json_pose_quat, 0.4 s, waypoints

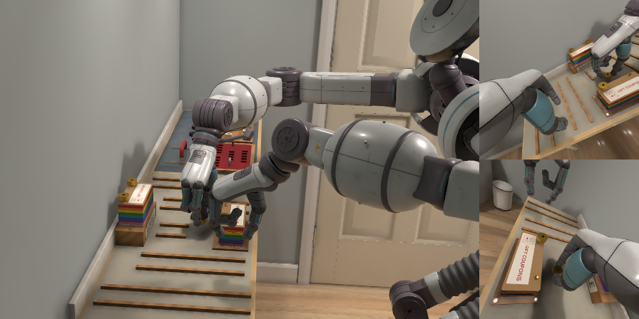R 754 171 41, -3 2 -100, 35 94 1, 8, tips 22 37 153, 24 77 155, 9 54 90. L 662 375 111, 1 -14 -99, -100 -1 0, 21, tips 22 -29 153, 22 -87 155, 8 -54 93. Base. Camera 616 1489 681, 3 -94 -35, -100 -5 4
{"right": {"position": [0.754, 0.171, 0.041], "rotation": [0.018, -0.179, -0.984, -0.009], "gripper": 0.008, "thumb": [0.022, 0.037, 0.153], "index": [0.024, 0.077, 0.155], "middle": [0.009, 0.054, 0.090]}, "left": {"position": [0.662, 0.375, 0.111], "rotation": [0.048, 0.707, -0.704, 0.052], "gripper": 0.021, "thumb": [0.022, -0.029, 0.153], "index": [0.022, -0.087, 0.155], "middle": [0.008, -0.054, 0.093]}, "base": [0.000, 0.000, 0.000]}

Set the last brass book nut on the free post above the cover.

{"right": {"position": [0.735, 0.161, 0.104], "rotation": [0.016, -0.234, -0.972, -0.011], "gripper": 0.000, "thumb": [0.023, 0.047, 0.151], "index": [0.025, 0.068, 0.152], "middle": [0.009, 0.054, 0.085]}, "left": {"position": [0.662, 0.375, 0.112], "index": [0.022, -0.087, 0.154]}}
